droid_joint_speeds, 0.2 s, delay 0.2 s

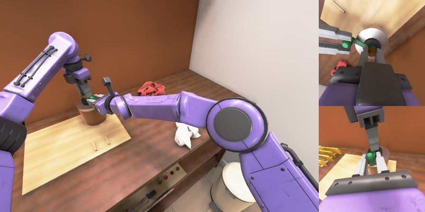R joints 120 -18 50 65 146 -10 1, 588 300 167, 49 83 -26, 86 -51 0, 27. L joints 100 37 103 49 -42 -140 -136, 632 356 167, 0 0 -100, 38 92 0, 23. Torso joints 605. Base. Camera 135 3 530, 76 3 -65, 3 -100 0

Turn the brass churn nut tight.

[-0.01, 0.00, 0.00, 0.00, -0.01, 0.00, 0.00, 0.71, 0.00, -0.01, 0.00, -0.01, 0.00, 0.00, -0.20, 0.59, 0.000, 0.000, 0.000, 0.00]
